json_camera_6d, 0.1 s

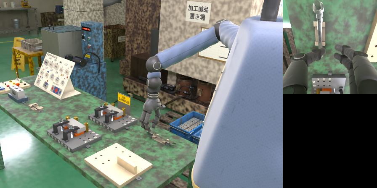R 53 184 1539, -5 93 35, -71 21 -67, 26, tips 0 -25 176, 15 24 178, -15 23 178. Base. Camera 825, 4 -92 -38
{"arm": {"position": [0.053, 0.184, 1.539], "rotation": [0.704, 0.286, -0.651, -0.708, 0.213, -0.673], "gripper": 0.026, "thumb": [0.000, -0.025, 0.176], "index": [0.015, 0.024, 0.178], "middle": [-0.015, 0.023, 0.178]}, "base": [0.000, 0.000, 0.000]}

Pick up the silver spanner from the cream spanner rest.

{"arm": {"position": [0.096, 0.205, 1.542], "rotation": [0.697, 0.289, -0.656, -0.714, 0.204, -0.669], "gripper": 0.026, "thumb": [0.000, -0.024, 0.176], "index": [0.015, 0.024, 0.178], "middle": [-0.015, 0.023, 0.178]}, "base": [0.000, 0.000, 0.000]}
